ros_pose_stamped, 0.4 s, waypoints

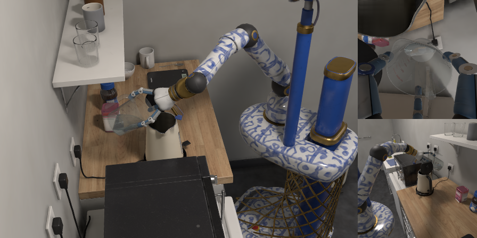R 352 589 294, 74 39 -55, -7 85 51, 111, tips 0 -63 147, 56 34 147, -53 33 147. Camera -639 1542 1290, 51 -60 -61, -78 -62 -4
pose: {position: {x: 0.3523, y: 0.5892, z: 0.2943}, orientation: {x: 0.079, y: 0.876, z: 0.258, w: 0.400}}
gripper: {position: 0.1113}
thumb: {thumb_x: 0.0000, thumb_y: -0.0628, thumb_z: 0.1470}
index: {index_x: 0.0559, index_y: 0.0345, index_z: 0.1468}
middle: {middle_x: -0.0530, middle_y: 0.0330, middle_z: 0.1471}

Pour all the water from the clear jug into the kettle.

pose: {position: {x: 0.3479, y: 0.5863, z: 0.2999}, orientation: {x: 0.077, y: 0.853, z: 0.286, w: 0.429}}
gripper: {position: 0.0967}
thumb: {thumb_x: 0.0000, thumb_y: -0.0519, thumb_z: 0.1479}
index: {index_x: 0.0322, index_y: 0.0271, index_z: 0.1469}
middle: {middle_x: -0.0309, middle_y: 0.0239, middle_z: 0.1461}
